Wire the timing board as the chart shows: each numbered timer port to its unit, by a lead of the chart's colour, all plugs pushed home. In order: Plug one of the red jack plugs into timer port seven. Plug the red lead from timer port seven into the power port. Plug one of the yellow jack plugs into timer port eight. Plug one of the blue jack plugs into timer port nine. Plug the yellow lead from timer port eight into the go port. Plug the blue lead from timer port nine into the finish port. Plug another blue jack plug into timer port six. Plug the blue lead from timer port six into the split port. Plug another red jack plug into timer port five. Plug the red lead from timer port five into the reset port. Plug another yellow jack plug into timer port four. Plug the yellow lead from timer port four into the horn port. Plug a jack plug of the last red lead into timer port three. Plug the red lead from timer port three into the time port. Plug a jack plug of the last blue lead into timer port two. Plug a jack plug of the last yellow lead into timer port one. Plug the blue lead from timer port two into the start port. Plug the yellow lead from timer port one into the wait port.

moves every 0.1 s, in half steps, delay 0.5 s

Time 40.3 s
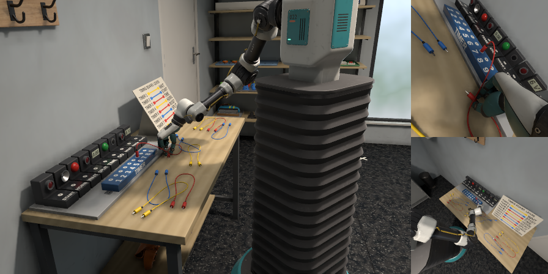C520 R453641595500600500405500468000t515535625i516555626m506544573r490540564l479539558e544556624

R502494499m500500497l500500498
R503486500
R505476504500504500500i502488496m500500497r500501498l500501498
R508472507500510500500t501508498m500501498l500501499
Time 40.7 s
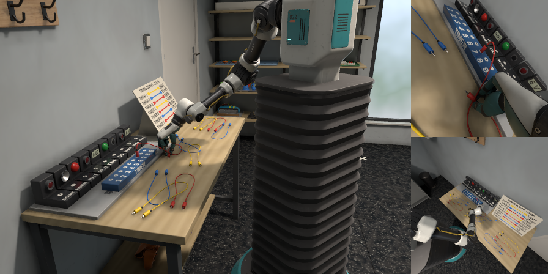C520 R453641595500600500405500468000t514535625i516554626m506544569r490540561l479539555e544556624

R511476511500518500500t502508498i501493497r500501499l500501499
R517486515500528500500t502510498i501492497m500501499r500502499l500501500
R515494513501526502500t502510497i501493497
R506498505501514502500l500501499
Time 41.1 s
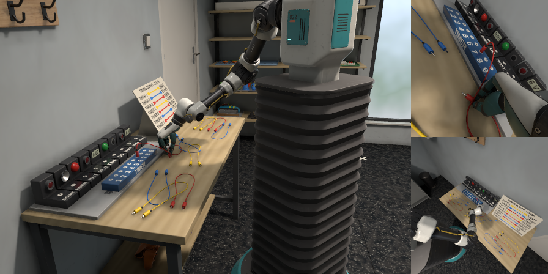C520 R453639595500600500405500468000t514540624i517547624m506544566r490541558l479539553e544554627

Rt502503499i500501500m500499502r500499502l501500501
Rt502504499i500501500m500499505r500498505l501499504
Ri500502501m500499507r500498506l501498505
Rm500500506r500499505l500499505
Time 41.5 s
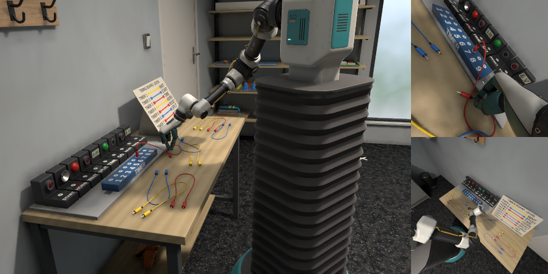C520 R456636598500600500401500483000t513539625i517549625m506545564r490542557l478541552e547551630

Rt502504499m500500504r500499503
Rt502507498i501496498l500500501
Rt502506498i501496498m500500499r500500499l500500499
R499496498497498500500t502502499i499500500m500500499r499500500l501500500
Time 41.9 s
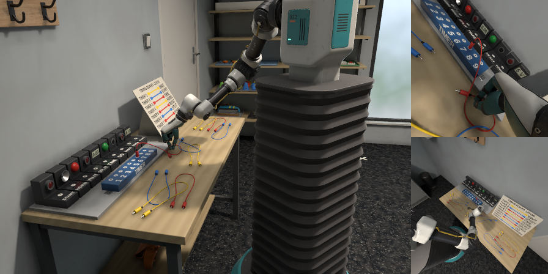C520 R456636599500600500401500487000t513538625i517548625m506544566r490542559l479541553e547551630

R498496497496496498500t501493500i498509501m500500501r500500501l500500501
R498498497493490498500t501486500i498516500m500500503r500500502l500500502
R494498495489486499500t500487500i499514499m500500503r500500502
R492498496488484497500t500492500l500500501
